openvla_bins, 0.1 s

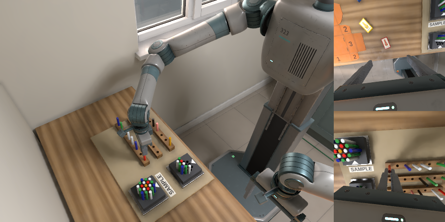R -105 185 1114, 1 68 74, -40 -67 62, 11. L 308 319 764, 1 68 73, -58 -59 56, 128. Base. Camera 1049, -1 -68 -73

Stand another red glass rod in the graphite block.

129 118 116 128 128 128 0 128 128 128 128 128 128 255 128 128 128
